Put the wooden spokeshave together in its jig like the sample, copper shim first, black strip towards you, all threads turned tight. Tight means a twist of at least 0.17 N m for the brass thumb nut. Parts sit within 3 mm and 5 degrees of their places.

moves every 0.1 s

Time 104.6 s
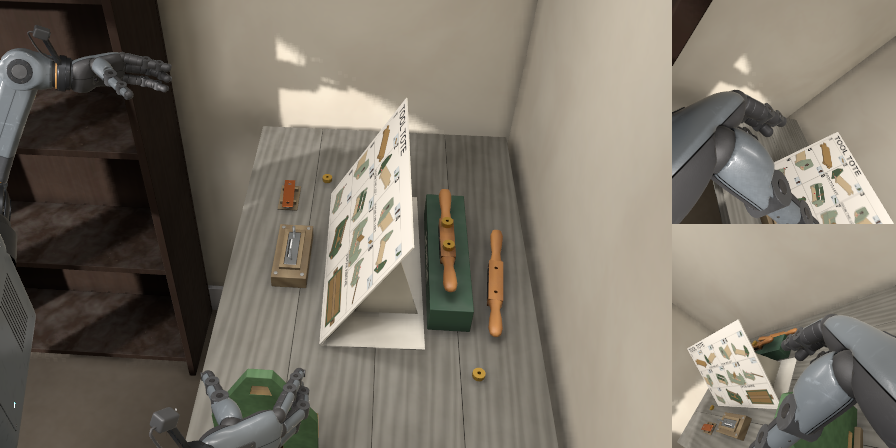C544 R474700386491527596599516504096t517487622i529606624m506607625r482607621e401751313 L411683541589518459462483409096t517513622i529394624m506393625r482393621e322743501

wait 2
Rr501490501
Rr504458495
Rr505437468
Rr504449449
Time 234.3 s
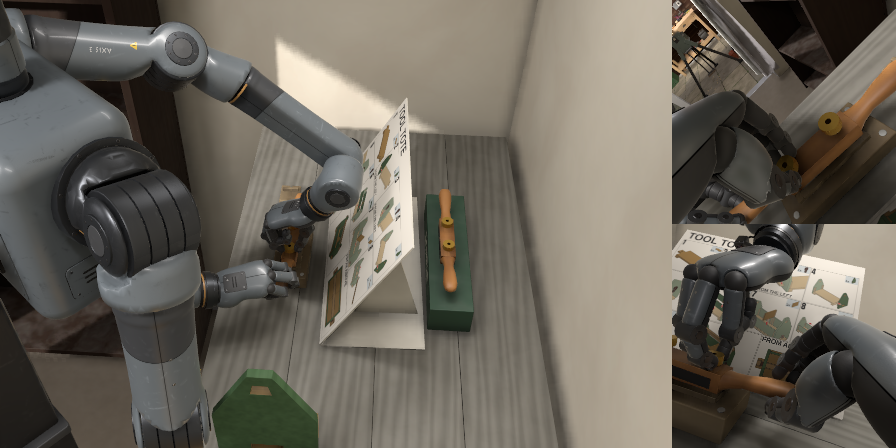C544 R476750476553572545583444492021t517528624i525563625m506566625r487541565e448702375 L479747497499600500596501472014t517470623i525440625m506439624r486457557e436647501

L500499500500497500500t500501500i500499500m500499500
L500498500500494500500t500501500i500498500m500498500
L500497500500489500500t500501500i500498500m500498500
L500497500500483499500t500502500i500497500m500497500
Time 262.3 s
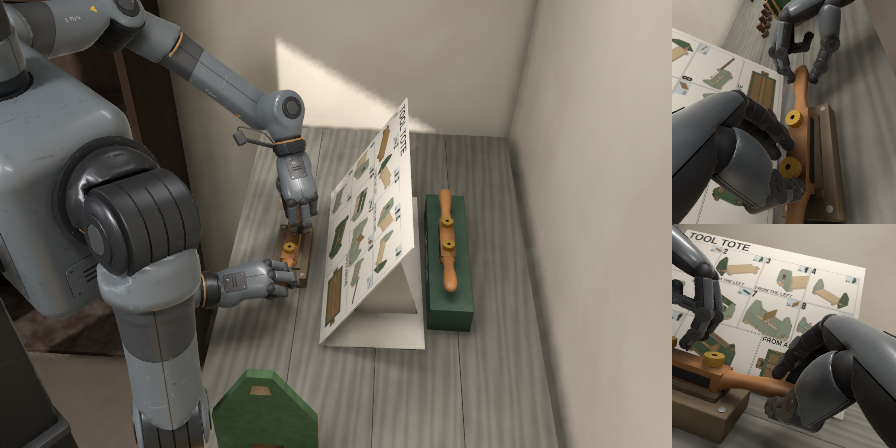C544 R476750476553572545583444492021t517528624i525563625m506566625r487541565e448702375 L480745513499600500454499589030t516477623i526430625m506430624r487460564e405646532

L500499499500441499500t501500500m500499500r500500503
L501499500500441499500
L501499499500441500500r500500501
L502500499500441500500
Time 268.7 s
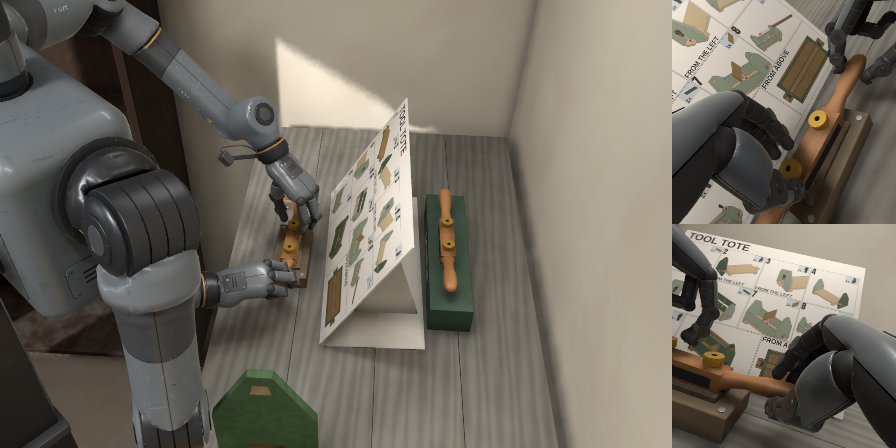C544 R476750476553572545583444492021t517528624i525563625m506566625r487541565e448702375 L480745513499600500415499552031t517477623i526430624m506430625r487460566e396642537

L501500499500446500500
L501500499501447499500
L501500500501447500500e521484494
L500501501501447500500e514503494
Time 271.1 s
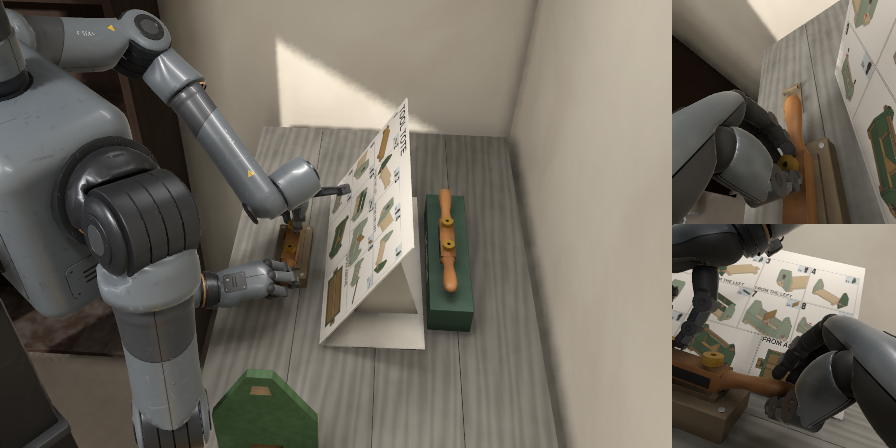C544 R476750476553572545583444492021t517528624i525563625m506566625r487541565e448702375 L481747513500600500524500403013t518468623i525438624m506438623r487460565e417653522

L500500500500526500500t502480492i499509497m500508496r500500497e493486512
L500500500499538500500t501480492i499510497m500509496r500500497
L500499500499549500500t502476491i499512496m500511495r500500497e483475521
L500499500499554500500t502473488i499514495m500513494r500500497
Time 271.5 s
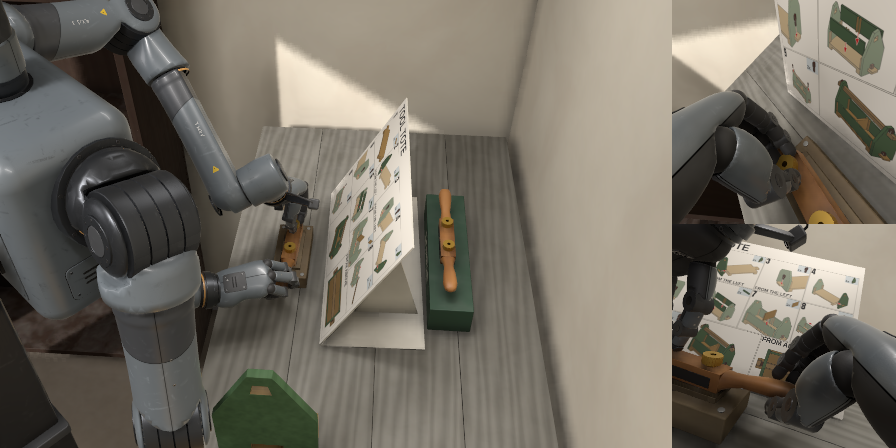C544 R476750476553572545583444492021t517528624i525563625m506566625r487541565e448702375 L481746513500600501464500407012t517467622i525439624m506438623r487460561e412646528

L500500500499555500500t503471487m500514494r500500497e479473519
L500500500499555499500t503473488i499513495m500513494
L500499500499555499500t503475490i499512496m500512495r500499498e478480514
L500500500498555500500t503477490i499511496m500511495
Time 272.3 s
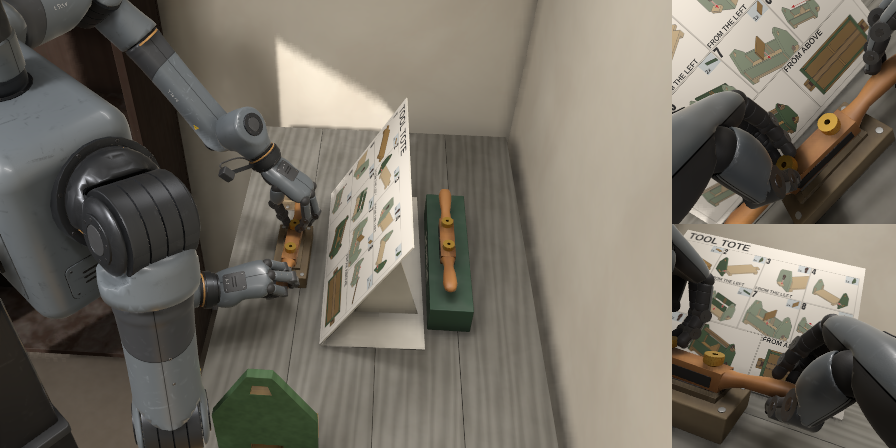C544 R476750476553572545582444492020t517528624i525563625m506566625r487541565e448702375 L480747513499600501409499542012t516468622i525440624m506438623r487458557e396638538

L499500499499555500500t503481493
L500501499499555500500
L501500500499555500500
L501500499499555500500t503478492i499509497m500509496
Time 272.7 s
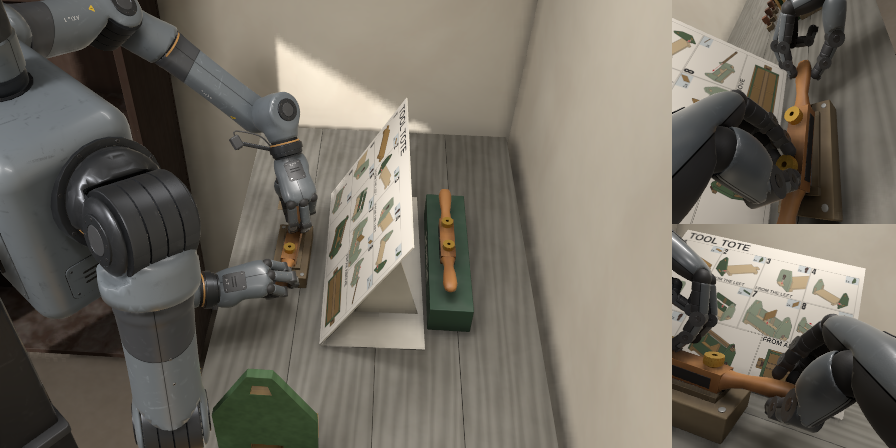C544 R476750476553572545583444492021t517528624i525563625m506566625r487541565e448702375 L480747513500600501469499595012t517468622i525439623m506438623r486457557e404646533

L501500499499556501500i499510497m500510496
L501500499500555501500t502477491
L501500498500552500500i499510496
L501500498500532500500
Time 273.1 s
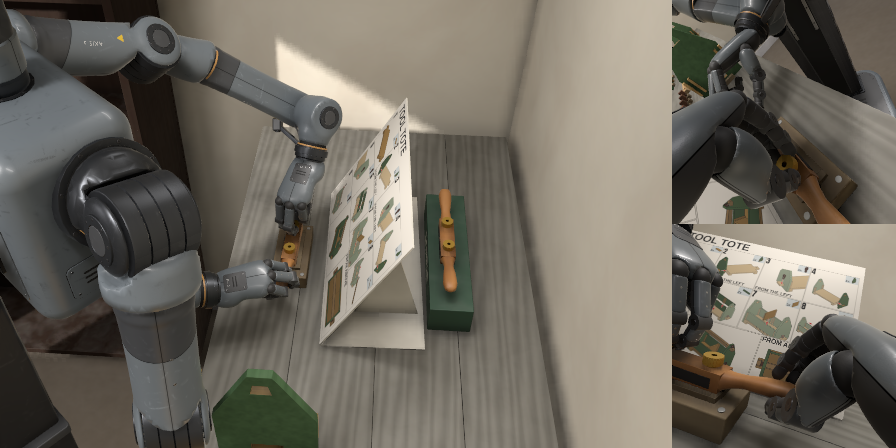C544 R476750476553572545583444491021t517528624i525563625m506566625r487541565e448702375 L480747513500600500543500590012t517468622i525440623m506439623r486457557e421653518

L501500498500512501500t503478492
hold
hold
Lt502483494i499507498m500507497
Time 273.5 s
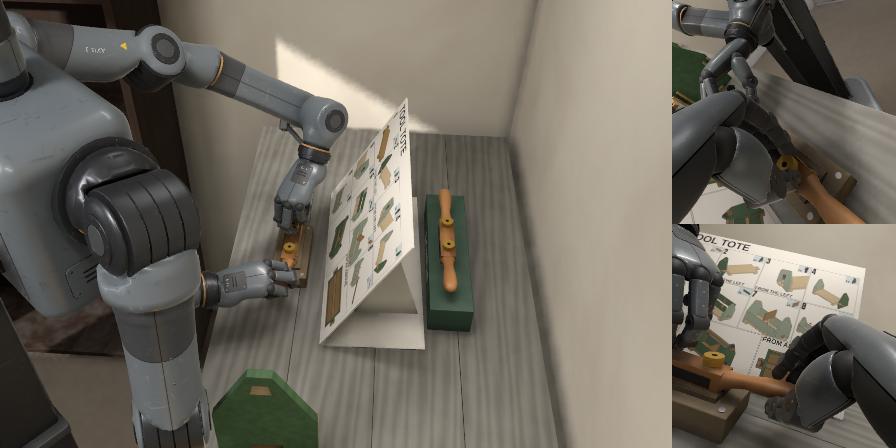C544 R476750476553572545582444492021t517528624i525563625m506566625r487541565e448702375 L479747513499600500547501589012t517468622i525439623m506438623r486457557e424655514

L501499498501499500500t500494498i500502499m500502499
L501498498500497499500t500501500i500499500m500499500
L501497498500494499500t500501500i500499500m500499500
L500497499500489500500t500501500i500498500m500498500
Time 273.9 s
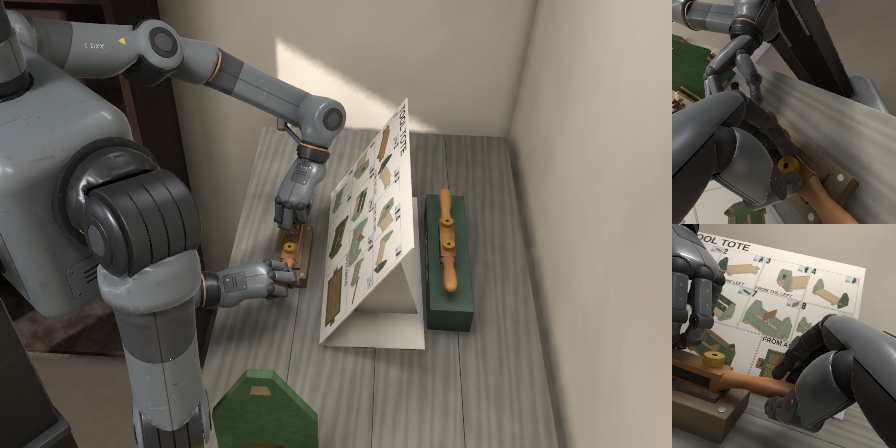C544 R476750476553572545583444492021t517528624i525563625m506566625r487541565e448702375 L480746513500600500541500591017t517471623i525438624m506437623r486457557e423654516

L500497499500483500500t500501500i500498500m500497500
L501498499500472500500t500505499i501495500m500494500r500501502
L500499499500462500500t500506500i500495501m500495501r500501505
L499499500500454500500i500495501m500496501r500501505
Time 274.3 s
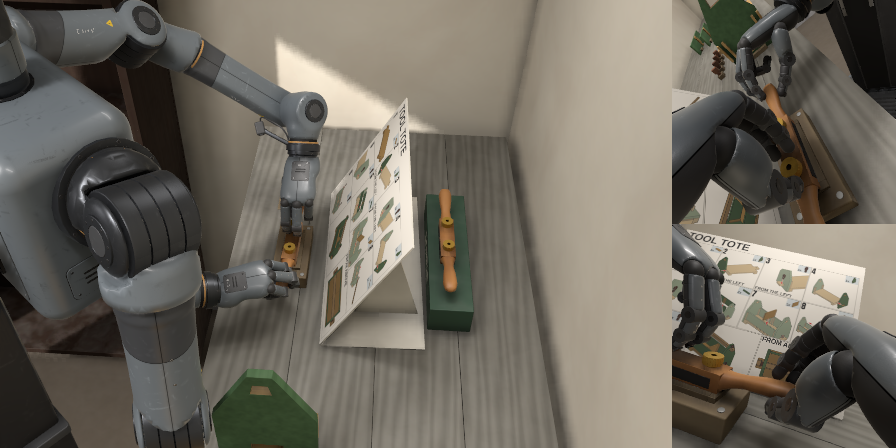C544 R476750476553572545583444492021t517528624i525563625m506566625r487541565e448702375 L480746513499600500497500600028t517476623i525433624m506432624r487459560e414650525

L500499500500449499500t500502501i500497501r500501506e459484530
L500500500500447499500i500498500r500501505
L500500499500447500500m500499500r500501504
L500500499500447500500i500499500
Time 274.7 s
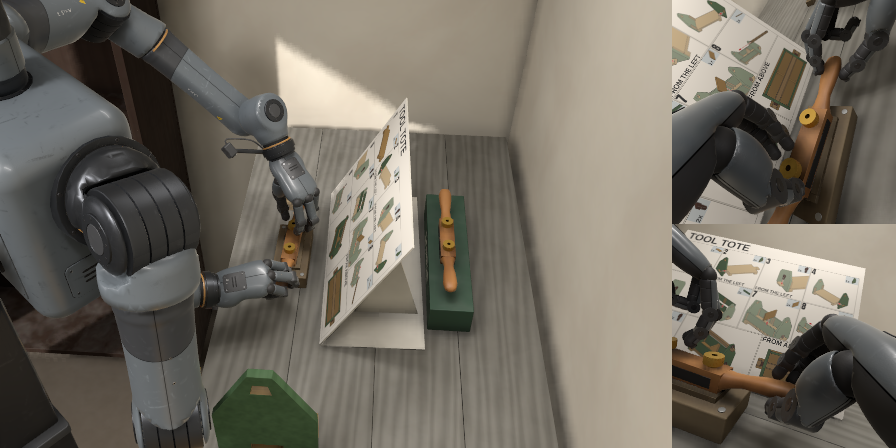C544 R476750476553572545582444492021t517528624i525563625m506566625r487541565e448702375 L480745513499600500428499569031t517477623i526430624m506430624r487460566e399644536

L501500500500447499500r500500501
L501500500500447499500
L501500499501447500500
L501500500501447500500e523480494
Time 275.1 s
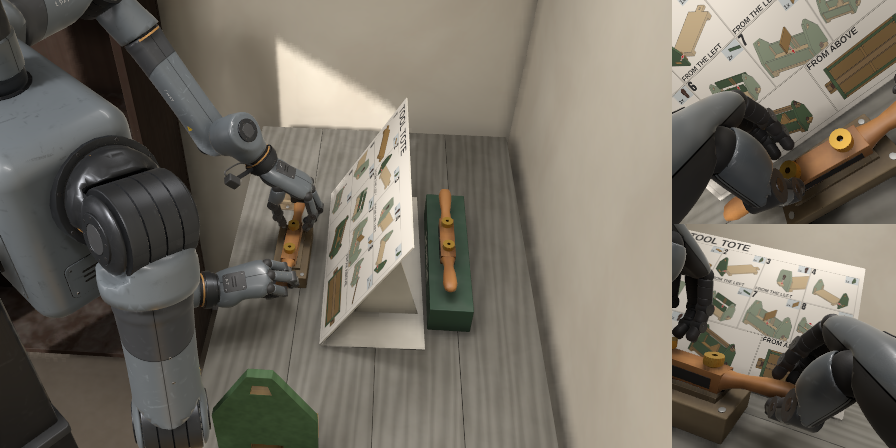C544 R476750476553572545582444492021t517528624i525563625m506566625r487541565e448702375 L481745512500600499400500499031t517477623i526430625m506430624r487460566e398634538

L500501501501447500500e516498494
L498502502502447501500
L498502502502447502500
L498501501502447501500e522518486
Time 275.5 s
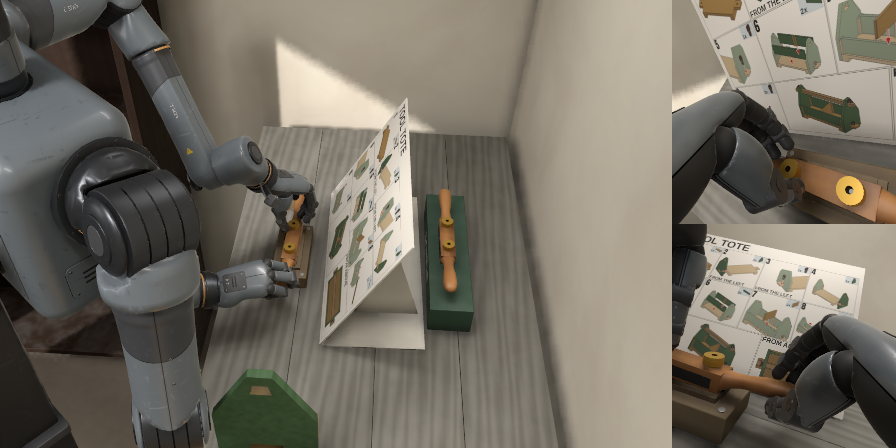C544 R476750476553572545582444492021t517528624i525563625m506566625r487541565e448702375 L481745513500600499430499428031t517477623i526430625m506430624r487460566e405637534

L499501500502448501500
L500501500502448501500e521525481
L500501500501447501500
L500500500501447501500e520525477
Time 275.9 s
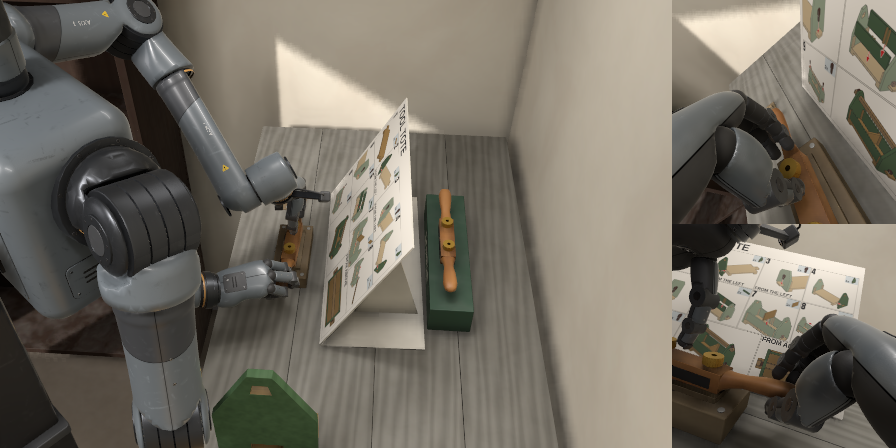C544 R476750476553572545583444492021t517528624i525563625m506566625r487541565e448702375 L481745513500600499500499400031t517477623i526430625m506430624r487460566e413647527

L499501500501451501500
L500500499501469501500
L499501499501488501500
hold
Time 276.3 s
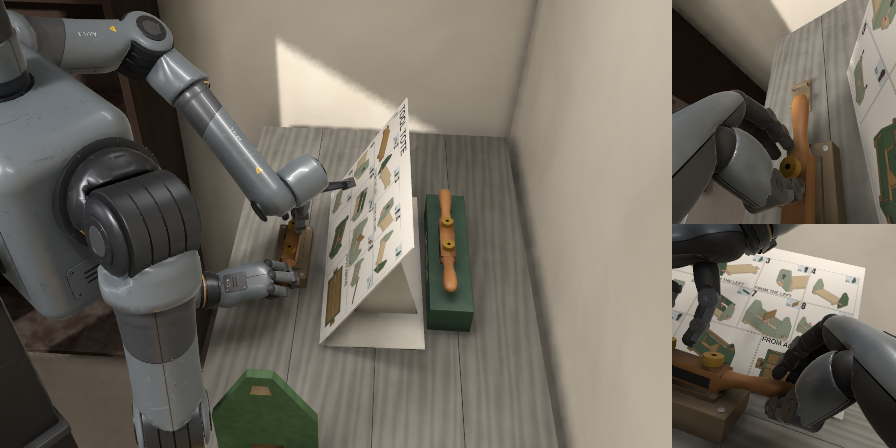C544 R476750476553572545583444492021t517528624i525563625m506566625r487541565e448702375 L481745513500600500538500407031t517477623i526430625m506430624r487460566e418653521

hold
L500501500500502500500t500497500i500502500m500502500
L501502500500504500500t500495500i500504500m500504500
L500503500500506500500t500495500i500504500m500504500
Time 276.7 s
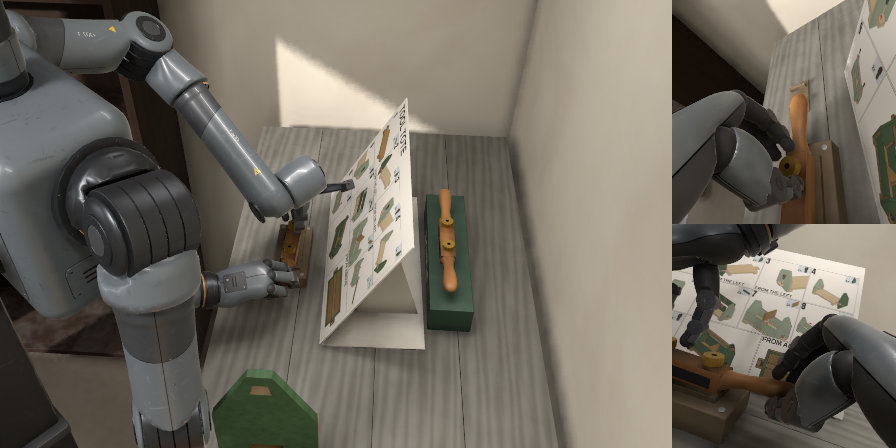C544 R476750476553572545583444492021t517528624i525563625m506566625r487541565e448702375 L481746513499600500534500406025t517474624i525432625m506432624r487460566e418653521

L500502500500507500500t500496500i500505500m500504500
L500501500500508500500t500496500i500505500m500504500
L500500500500510500500t500496500i500505500m500504500
L500500500500517500500t500500499i500500499m500499500e496489508
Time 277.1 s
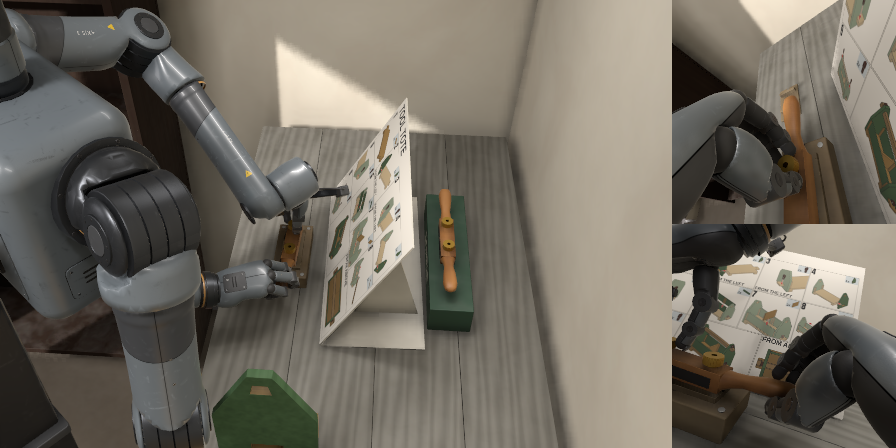C544 R476750476553572545583444492021t517528624i525563625m506566625r487541565e448702375 L481746513499600500520500402017t517470624i525437625m506437624r487460566e417653522

L499500501499526500500t501491497i500503498m500503498r500500499
L500500500499538500500t502479493i499509497m500508496r500500497e487480517
L500500500499549500500t503469487i499515495m500514494
L500500500499554499500t503468486i499515495m500516493r500500497e481472520
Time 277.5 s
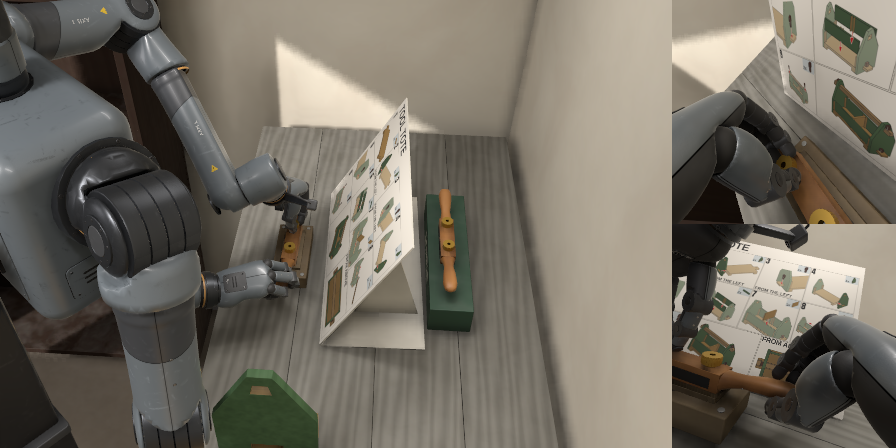C544 R476750476553572545583444492021t517528624i525563625m506566625r487541565e448702375 L481747513499600500460500408011t518466622i525440623m506437623r487460564e412645529

L499500500499554499500t503468485i499515494m500517492r500500497
L500499501499555500500t503469486i499514495m500516493r500500497e478477516
L500499501499555500500t503472488i499512496m500515494r500500497
L500500501499555499500t502475489i499510496m500513494r500500497e479489511
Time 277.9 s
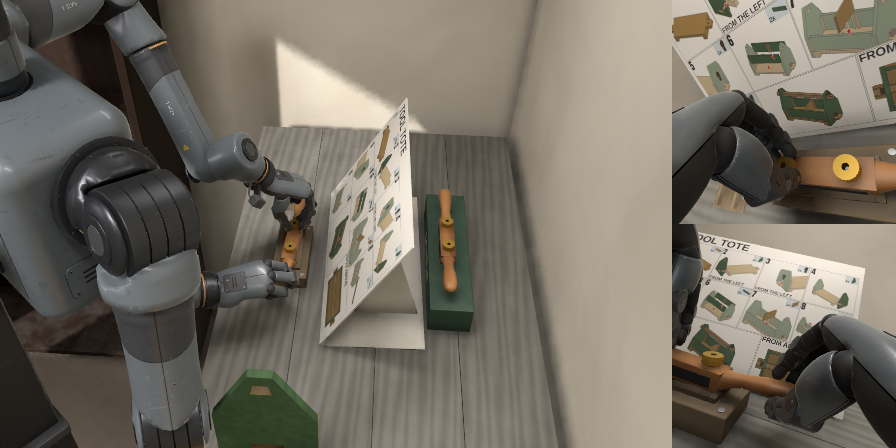C544 R476750476553572545583444492021t517528624i525563625m506566625r487541565e448702375 L481746512500600500406500465011t518467623i525441624m506437624r487460560e403635535

L500500500499555499500t502478491i499508497m500511496
L500500500499555500500t501482494i500506498m500509497r500499498
L500500501499555500500t501484494i500505498m500508497
L499501501499555500500t500486495r500499499
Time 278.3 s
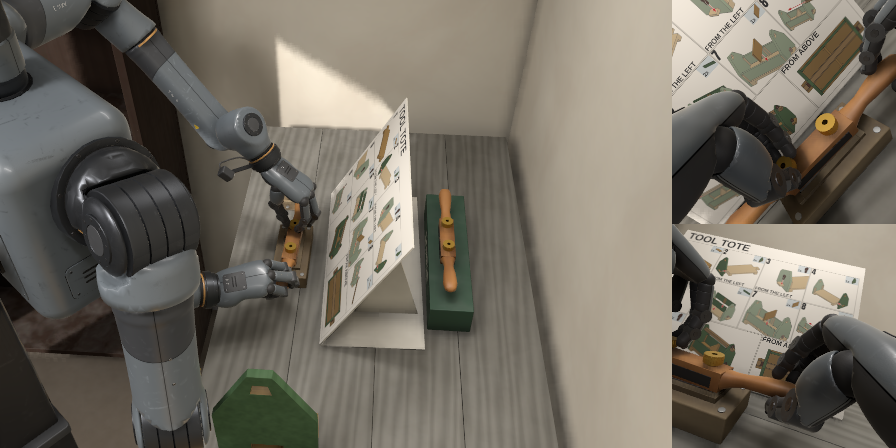C544 R476750476553572545582444492020t517528624i525563625m506566625r487541565e448702375 L480747513500600501410499544012t518467623i525440623m506437624r487459558e395639538

L500501501499555500500t500487496i500504499r500499499
L501501500499556500500t500485496i500505499r500499499
L501501500499556500500t501481493i500506498m500509496r500499499
L501501500499555500500
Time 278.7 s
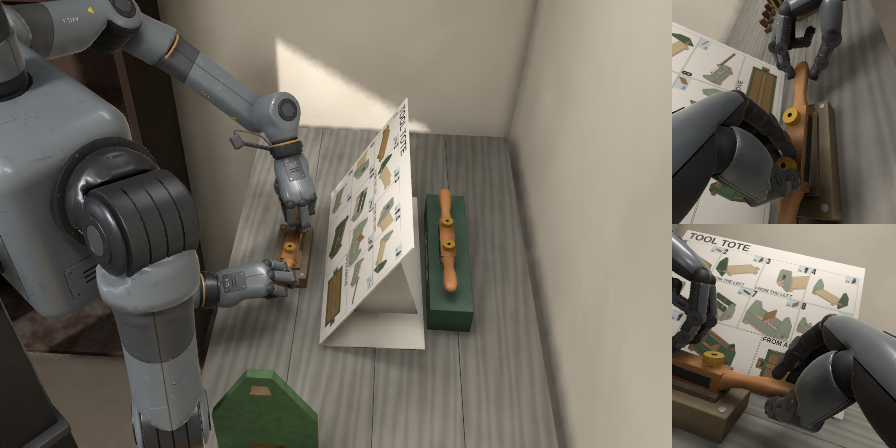C544 R476750476553572545582444492020t517528624i525563625m506566625r487541565e448702375 L479747513500600501470499595012t517468623i525441623m506438624r486458556e403647533

L502501499499555501500t501482494
L502501499500555501500t501482493
L502501498500552500500t501480493i500507498m500510496
L502500497500533500500
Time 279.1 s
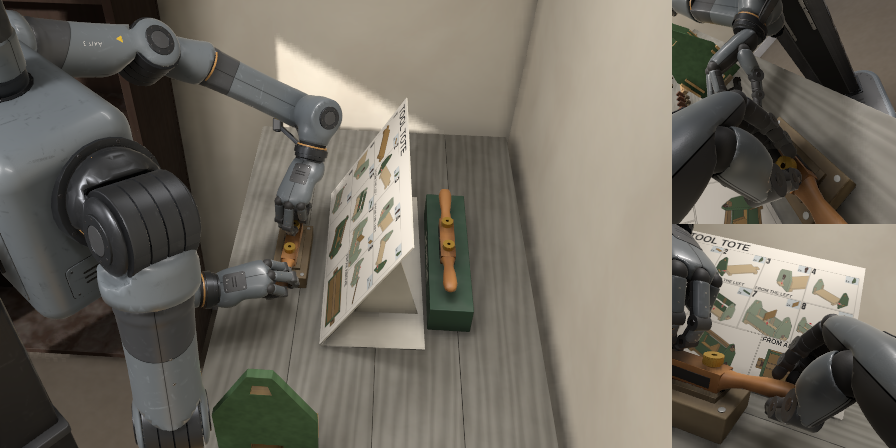C544 R476750476553572545583444492021t517528624i525563625m506566625r487541565e448702375 L479747514500600500544500590012t518468623i525441623m506438623r486457556e421654518

hold
L501501498500502501500t500480493
hold
L501501497500500500500t500482494i500506498m500509497
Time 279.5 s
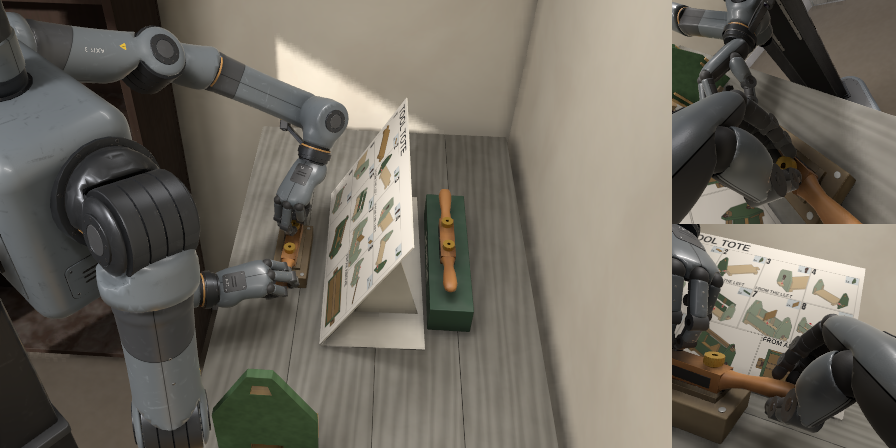C544 R476750476553572545582444492021t517528624i525563625m506566625r487541565e448702375 L479747514499600500548500588012t518467623i525441624m506438624r486457556e424656514

hold
Lt500482494m500508497
Lt500487496i500504499m500506498
L501500497t500495499i500501500m500502500
L501499497500499500500t500501500i500499500m500499500
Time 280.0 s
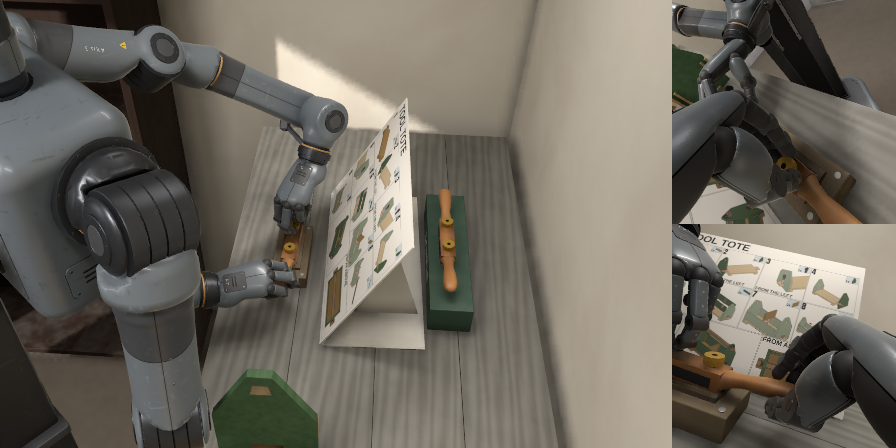C544 R476750476553572545582444492021t517528624i525563625m506566625r487541565e448702375 L479747514499600500548500588013t518469623i525440624m506438624r486457556e424655514

L502499498500497500500t500501500i500499500
L502498498500494500500t500501500i500498500m500498500
L501498498500489499500t500501500i500497500m500497500
L500497499500483499500t499505499i501493500m500494500r500501502
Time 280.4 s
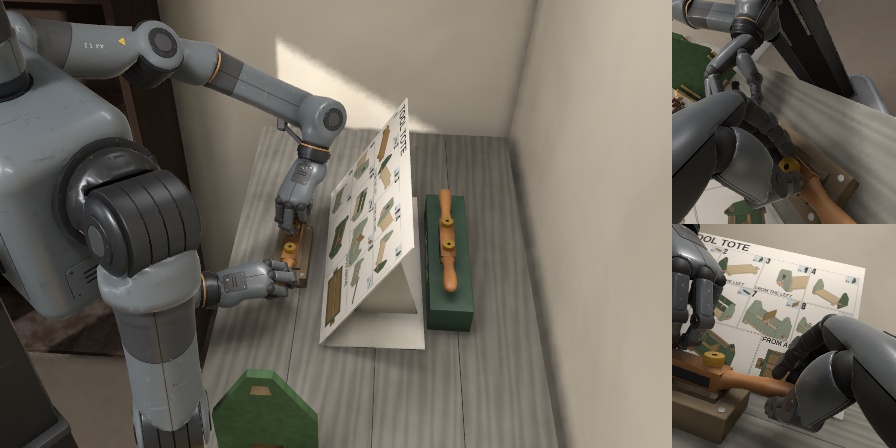C544 R476750476553572545583444492021t517528624i525563625m506566625r487541565e448702375 L480746513500600501540499592019t518472624i525438624m506435624r486457556e422654517

L500498500499472500500t499506499i501492500r500501505e480487523
L500499500499462500500r500502506
L500500500500454500500t499502501i500497501m500498501r500502506
L500499499500448500500r500501505
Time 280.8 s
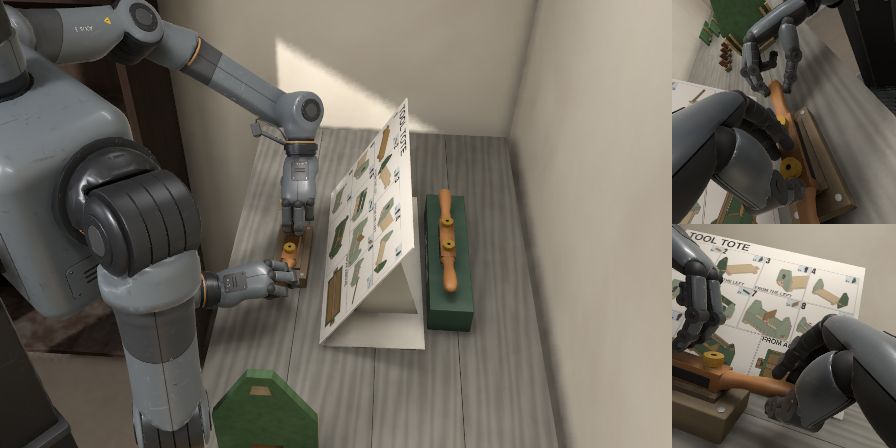C544 R476750476553572545583444492021t517528624i525563625m506566625r487541565e448702375 L480746513499600500489499599031t517477623i526430624m506430624r487460562e411648528

L500499499500446499500m500499500r500500504
L500499500500445499500
L500500500500446500500
L501500500500446500500
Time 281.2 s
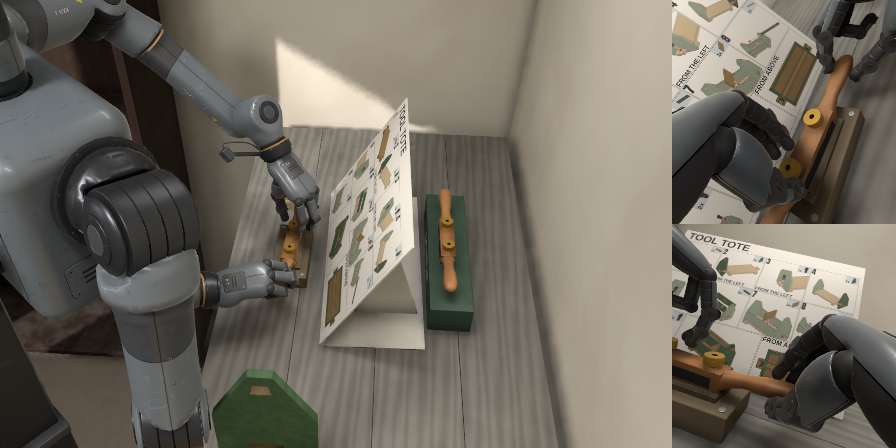C544 R476750476553572545582444492021t517528624i525563625m506566625r487541565e448702375 L480746513499600500421499562031t517477624i526430625m506429624r487460566e396642537

L502500499501446499500
L502500499501446499500
L501500500501446500500e524481493
L500500502501446500500e518498493
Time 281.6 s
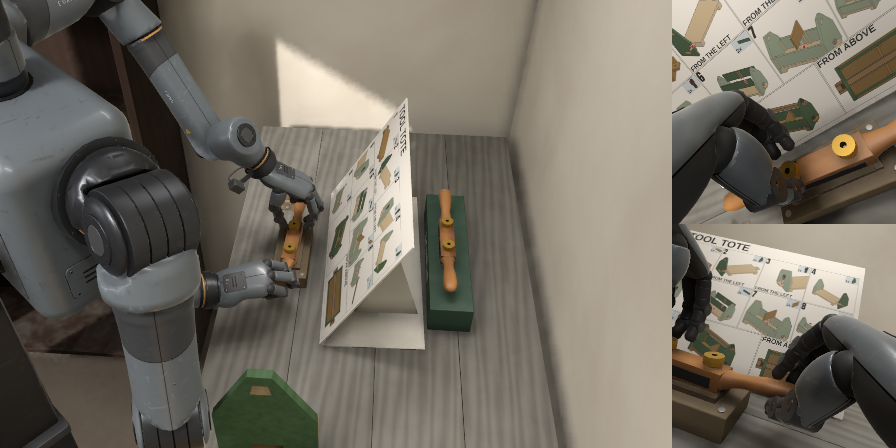C544 R476750476553572545582444492021t517528624i525563625m506566625r487541565e448702375 L481745512500600499401500487031t517477624i526430625m506429624r487460566e401633537

L498502502501446501500
L497502501502446501500
L498501500502446501500e522521485
L500501500502446501500
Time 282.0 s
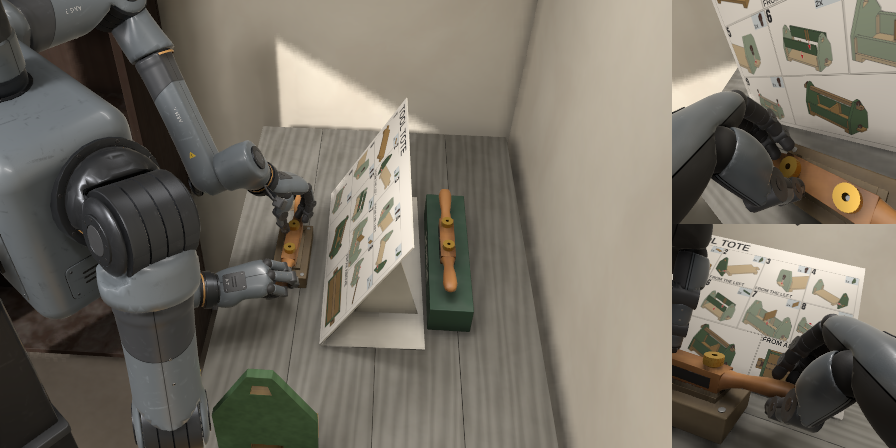C544 R476750476553572545582444492021t517528624i525563625m506566625r487541565e448702375 L481745513501600499441500420031t517477624i526430625m506429624r487460566e408639532

L501501500502447501500e522524480
L500501500501447501500
L500500500501447501500e519525477
L499500500501450501500
